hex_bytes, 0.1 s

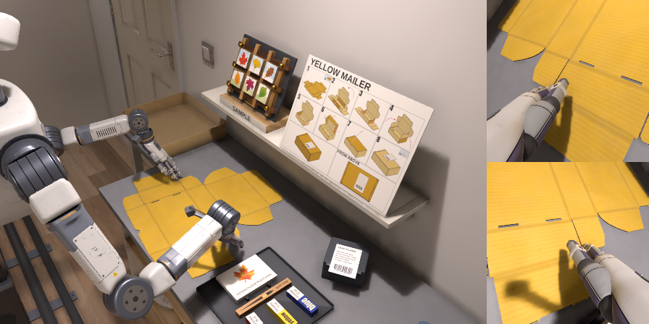R -92 1051 961, -24 92 -30, 27 36 90, 30, tips 56 104 74, 26 143 96, 2 155 101, -18 145 98, -40 123 85. L -359 1051 1398, -36 93 -13, -93 -35 3, 29, tips 55 -104 74, 26 -141 100, 3 -155 100, -18 -145 98, -40 -123 85. Base. Camera 1899, 0 58 81, 100 1 0

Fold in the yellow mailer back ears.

84A7EA813800800800B4B80080080080080080080080080080080080080080080081F878835800800800B5C800800800800800800800800800800800800800800800800800800
